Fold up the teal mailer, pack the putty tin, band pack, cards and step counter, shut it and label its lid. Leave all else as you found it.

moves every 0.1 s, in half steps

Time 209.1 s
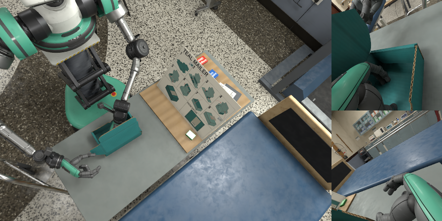C568 R448752283584534542545500411047t515517624i524579625m507578625r490540566l479539559e332719336 L465781319499600500526501597049t514487624i523424625m506421625r490460566l479461560e489733425

R491510551e468506523 Lt502498501
R509510552t500495500e479506516 Li501495501
R525506545 Lt504497501i500499500
R538504538t500493500 Lt503497500i499501500
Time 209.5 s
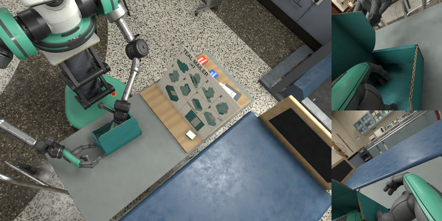C568 R448753294584534542545499411045t515518624i524579625m507578625r490540566l479539559e328720339 L465781320498600500526501597051t513486624i524420626m506421625r490460566l479461560e489733425

R540502528t500493500 Lt503493500i499504500m500503500r500500498l500500498
R525502512t500494500 Lt502491499i499505500r500500497l501500497
Rt500496500 Lm500503500r500500497
Lr500500497l501499497
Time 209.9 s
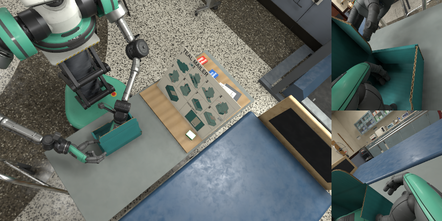C568 R453753298584534542545499411052t514512624i524579625m507578625r490540566l479539559e330720338 L465781319497600500526501596050t513487624i524420625m506422624r490460563l479461557e489733425

Lr500500497
Rt501500501 Lt502491500r500500497l500500498
Lt502492500i500504500r500500497l500500498
R505502496t501501501 Lm500501500r500499498
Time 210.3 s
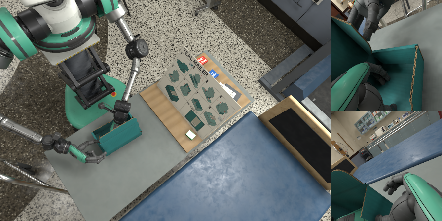C568 R453753298584534542545499411052t514512625i524579625m507578625r490540566l479539559e330720338 L465781319497600500526501596050t513487624i524420625m506423624r490460560l479460554e489733425

R506504494t501502500 Lt502493500i500503500l500499499
R506504494 Lr499498500
Rt501503500
Rt501503500
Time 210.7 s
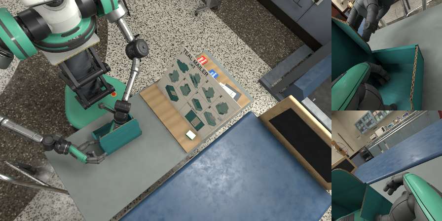C568 R453753298584534543545499411051t515512625i524579625m507578625r490540566l479539559e330720338 L465781319497600500526501596050t513487624i524420625m506423624r490458559l479459553e489733425

Rt501504500 Ll500500501
hold
Rt501504499e501516510
Re502530520
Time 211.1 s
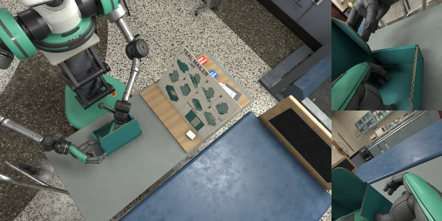C568 R453754298584534543545499411049t515515624i524579625m507578625r490540566l479539559e330722338 L465781319497600500526501596050t513487624i524420625m506423624r490458559l478459554e489733425

Re505538524
Re506542526
Rt500501500e511546529
Re517550535
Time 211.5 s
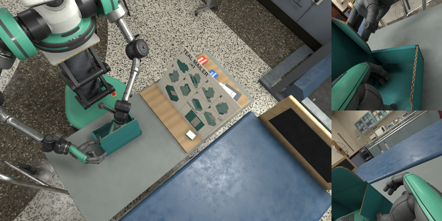C568 R453754298584534543546500411048t515516624i524579625m507578625r490540566l479539559e332730344 L465781319497600500526501596050t513487624i524420625m506423624r490458559l478459554e489733425

Re523554541
R504502498e529558545
R502502497e531552541
Re520528525
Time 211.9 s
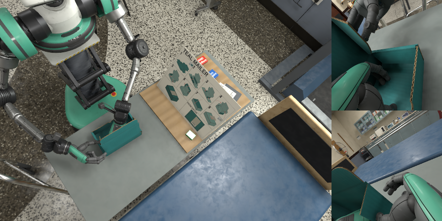C568 R453754298584534543545500411048t515516624i524579625m507578625r490540566l479539559e337742353 L465781319497600500526501596050t513487624i524420625m506423624r490458559l478459554e489733425

Rt500500501
hold
R504504498
Rt501500500
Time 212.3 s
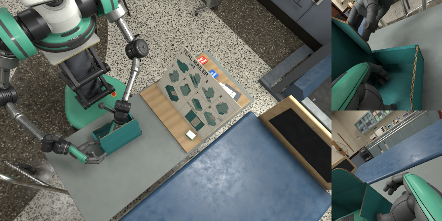C568 R453753297584534543545500411049t515515625i524579625m507578625r490540566l479539559e338743354 L465781319497600500526501596050t513487624i524420625m506423624r490458559l478459554e489733425

hold
Rt501502500m500499500
R504500500500500504500t501506500i500496501m500495500
R506496506497500510500 L503534506
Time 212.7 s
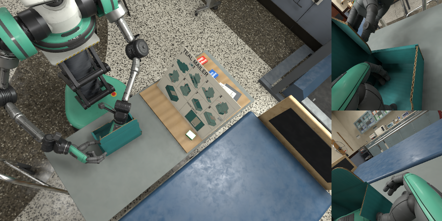C568 R454753298583536543546500411044t515517625i524577626m507576625r490540566l479539559e338742353 L465781319497600500526501596050t513487624i524420625m506423624r490458559l478459554e489733425

R508492509492500514500t500505500i500495500m500495500
R509492512492498514500t501505500i500494500m500495500
R510494506496498511500t501505500i500494500m500495500 L503534506502500497500
R510498499t501505500i500495500m500499500 L503532506501498491500
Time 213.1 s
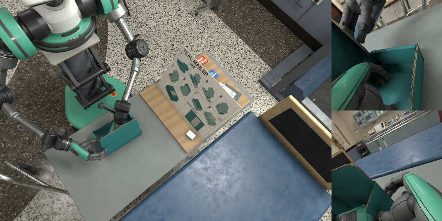C568 R455752300579545541546500411034t514522625i524570626m507572626r490540566l479539559e336739350 L465781319498600500526501596050t513487624i524420625m506423624r490458559l478459554e489733425

R509500492t501506500i500494500 L502530504499498486500
R510500490t501507500i500494500 L502528504499498486500
R510500490t501507500i500494500 L505528503500498488500t502493500
R512500491t501508499i500500499 Lt502494500
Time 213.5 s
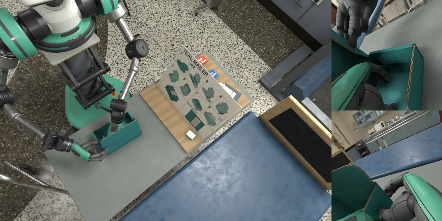C568 R456751299579545541546500411027t514526625i524565626m507572626r490540566l479539559e338739349 L465780319506600497525501597048t514486624i524422625m506423624r490458559l478459554e489734425

R512500491t501508499 L507528504t501496500m500499501r500501501
R512500491t501509499 Lt501497500i499501500r500501502l501501501
R510502490t502508498i500494499m500496499 Lt501498500l501501502
R510502490t501507498i499493499r500500498l500500499 Li499500500r500500502l501501502
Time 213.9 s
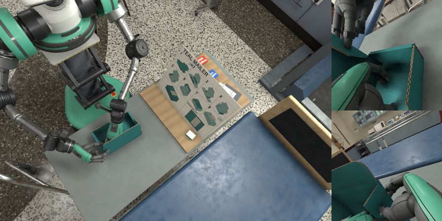C568 R458751298579545541546500411021t514531625i524565625m506570625r490540566l479539559e340739348 L465780319506600497525501597048t514485624i524422625m506422625r490459561l479460556e489734425

R509502492i499493499m500496499l500500498 Lr500500502l500500502
R507502492t501506498r500500497 Lt501498500m500499500r500500502
R506502494 Ll500500502
R506502494t501507498i500498500l500500499 Lr500500501
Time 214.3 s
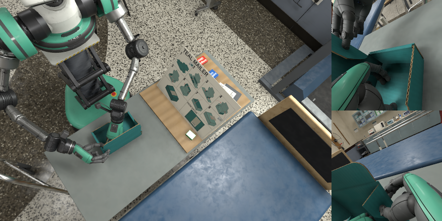C568 R459751297579545541546500411017t514532624i523562625m506567625r490540563l479539557e341739348 L465780319506600497526501597049t514485624i524422625m506422625r490459564l478460558e489734425

Rt501506499 Lt501499501r500500501
hold
Rm500499500
Ri500497500 Lt501499500
Ri500497499 Lr500501501
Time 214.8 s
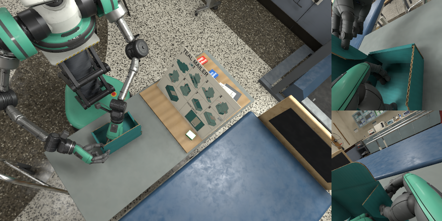C568 R459751297579545541546500411016t514533624i523562625m506566624r490540563l478539557e341739348 L465780319507600497525501597049t514485624i524422625m506421625r490459564l478460558e489734425

Rt500506499m500499500
R508502498t500507498i500496499m500498500
Rt500508498r499501499l501500499
R505502499t501509497i499496499m500498499r499501498
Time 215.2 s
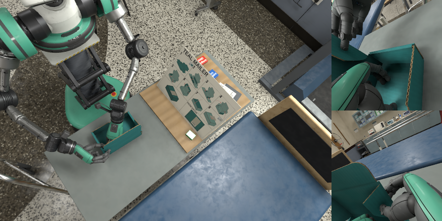C568 R460751297579545541546500411013t514534624i524560625m506565624r490540563l479539557e342739347 L465780319506600497526501597049t514486624i524422625m506421625r490460565l478460558e489734425

Rt502510497i499495499m500498499l500501498
Rt502511497i499494498m500497499
Rr500501499
Rt502510497i499494498m500498499r500501498l501500499
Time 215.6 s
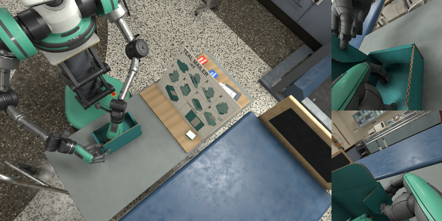C568 R460751297579545541546500411008t514538623i523559625m506562623r490541561l478540555e342739347 L465780319506600497526501597049t514486624i524422625m506421625r490460565l478460558e489734425

Rr500501497l501501498
Rt501508498
Rr500501497l500501498
Ri500495499l500500498
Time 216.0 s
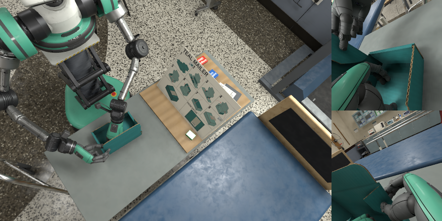C568 R460751297579545541546500411005t514539623i523558624m506561623r490542558l479542553e342739347 L465780319506600497526501597049t514486624i524422625m506421625r490460565l478460558e489734425

Ri500494498m500499500r500501498
Rt501508497l500500499
hold
Rt500509497i499496499m500499500
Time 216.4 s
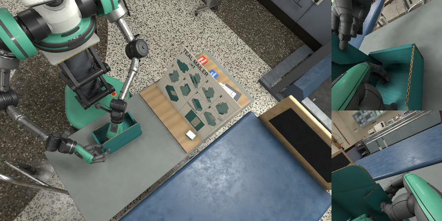C568 R460751297579545541546500411004t514540623i524556624m506560623r490543556l478542551e342739347 L465780319506600497526501597049t514485624i524422625m506421625r490460565l478460558e489734425

hold
Ri499496499
Ri499495499 E509500
E531500
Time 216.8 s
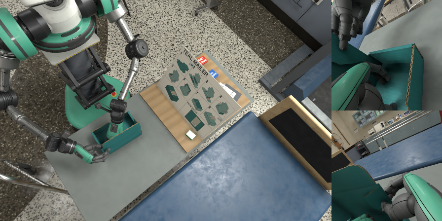C568 R460751297579545541546500411003t514540623i523556624m506559623r490543556l478542551e342739347 L465780319506600497526501597049t514485624i524422625m506421625r490460565l478460558e489734425

Rm500499500 E560500
Ri499495498 E579500
E578500
Ri499495498 E554500
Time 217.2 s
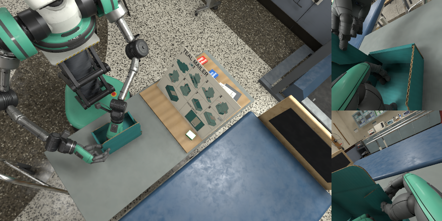C568 R460750297579545541546500411002t514540623i523556624m506559623r490543556l478542551e342739347 L465780319506600497526501597049t514485624i524422625m506421625r490460565l478460558e489734425

hold
hold
hold
hold
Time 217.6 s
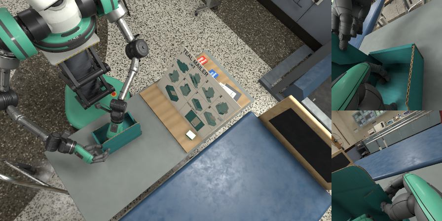C568 R460750297579545541546500411002t514540623i523556624m506559623r490543556l478542551e342739347 L465780319506600497526501597049t514485624i524422625m506421625r490460565l478460558e489734425

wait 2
R500504497t500507498i499496499
R499504498t500503499i500498499 L508528507
R496504498t500499500i500501500m500501500
R496504498t500499500
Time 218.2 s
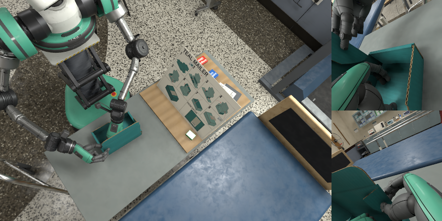C568 R459751297579545541546500411006t514538624i524557625m506559623r490543556l478542551e341739348 L465780319506600497526501597049t514485624i524421625m506421625r490460565l478460558e489734425

R493504501t500499500i500502500m500502500
R490504503t500499500i500502500m500503500
R488504504t500495499i500505499m500506500r500500501l500500501
R488502504t500486499i500512500m500514501r500498503l501498503 L507528505503498498500
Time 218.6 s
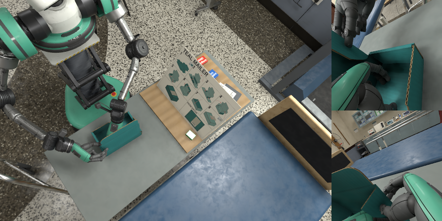C568 R456751298579545541546500411015t514533624i524562624m507565623r490543557l478542552e339739349 L465780319506600497525501597049t514485624i524421625m506421625r490460565l478460558e489734425

R488502504t501478499i500516500m500520501r500498506l501498505 L507526505501498492500
R487504500502500499500t502476499i500517500m500515501r500499504l500499503 L505524506500498484500
R474508477506500488500t502482499i500509500m500506501r500500502l500500502 L505524506498498481500
R459512454511500479500t500497501m500499501r500500502l500500502 L505522506498498481500
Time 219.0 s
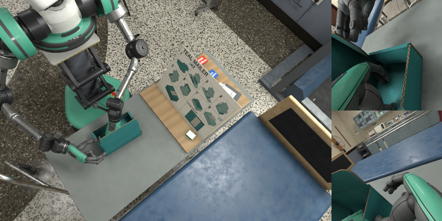C568 R451751296581540542546500411057t516508623i524579625m507581625r490541561l478540556e336739350 L464780319515599494525502597048t514485624i524421625m506421625r490460565l478460558e489734426

R443510453508500484500t499504502i500500501m500497501 L507520505501500482500
R438506467t499507501r500500502 L507520505501500482500
R460502481502500499500r500500502l500500502 L508520507502498486500
Rr500500502 Lt500501500r500500501l501500501
